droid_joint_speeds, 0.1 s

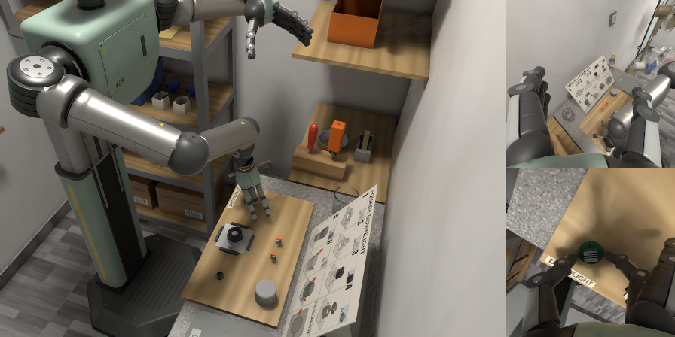R joints 70 -5 -109 78 -62 -20 -144, 431 117 42, 9 10 -99, 70 -71 -1, 42, tips 0 -31 145, 23 102 129, 0 29 147, -23 102 129. L joints 69 56 -17 141 -81 -6 -154, 493 132 601, 69 -60 -41, -70 -69 -16, 126, tips 0 76 145, 23 -74 147, 0 -74 147, -23 -74 147. Torso joints 865. Camera 799 -782 1085, -27 68 -69, 92 39 2

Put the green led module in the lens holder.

[-0.01, -0.01, -0.01, -0.03, 0.01, 0.00, -0.02, 0.72, 0.000, -0.042, 0.009, 0.000, 0.030, -0.020, 0.000, 0.060, 0.020, 0.000, 0.030, -0.020, 0.00, 0.00, 0.00, 0.00, 0.00, 0.00, 0.00, 0.00, 0.000, 0.000, 0.000, 0.000, 0.000, 0.000, 0.000, 0.000, 0.000, 0.000, 0.000, 0.000, 0.000]
